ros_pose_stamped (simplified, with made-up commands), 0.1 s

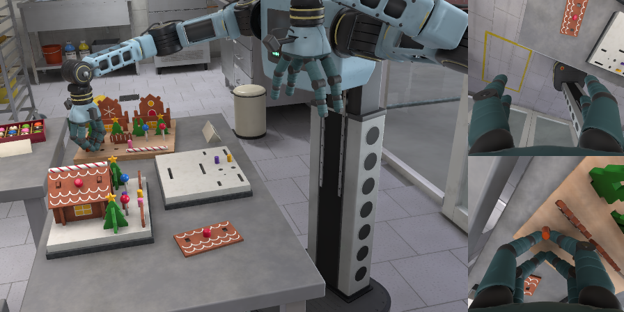R 581 -357 42, 0 0 -100, -95 -30 0, 6, tips 18 -11 131, 19 11 131, -19 5 130, -19 -6 130. L 358 328 301, 0 0 -100, 0 -100 0, 112, tips 19 66 131, 19 -66 131, -19 -66 131, -19 66 131. Base. Camera 916 945 563, -49 -77 -41, -83 56 -4
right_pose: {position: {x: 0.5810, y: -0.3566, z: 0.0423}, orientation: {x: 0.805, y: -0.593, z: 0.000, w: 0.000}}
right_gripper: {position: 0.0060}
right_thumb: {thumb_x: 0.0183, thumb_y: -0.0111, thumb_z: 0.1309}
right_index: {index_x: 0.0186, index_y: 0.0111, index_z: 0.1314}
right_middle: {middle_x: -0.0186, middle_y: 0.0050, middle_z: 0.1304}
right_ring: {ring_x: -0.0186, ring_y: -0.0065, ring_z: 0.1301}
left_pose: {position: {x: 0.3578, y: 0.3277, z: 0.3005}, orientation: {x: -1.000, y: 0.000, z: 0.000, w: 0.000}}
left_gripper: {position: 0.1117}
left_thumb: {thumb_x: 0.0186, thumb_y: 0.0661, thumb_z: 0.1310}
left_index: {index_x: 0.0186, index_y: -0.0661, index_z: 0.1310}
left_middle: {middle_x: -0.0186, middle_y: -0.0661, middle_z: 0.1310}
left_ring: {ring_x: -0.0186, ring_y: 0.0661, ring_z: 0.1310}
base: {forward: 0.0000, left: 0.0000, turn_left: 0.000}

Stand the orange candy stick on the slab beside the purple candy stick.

right_pose: {position: {x: 0.5808, y: -0.3568, z: 0.0446}, orientation: {x: 0.805, y: -0.593, z: 0.000, w: 0.000}}
right_gripper: {position: 0.0000}
right_thumb: {thumb_x: 0.0184, thumb_y: -0.0017, thumb_z: 0.1273}
right_index: {index_x: 0.0186, index_y: -0.0040, index_z: 0.1253}
right_middle: {middle_x: -0.0186, middle_y: -0.0062, middle_z: 0.1251}
right_ring: {ring_x: -0.0186, ring_y: 0.0047, ring_z: 0.1248}
left_pose: {position: {x: 0.3579, y: 0.3278, z: 0.3005}, orientation: {x: -1.000, y: 0.000, z: 0.000, w: 0.000}}
base: {forward: 0.0000, left: 0.0001, turn_left: 0.000}
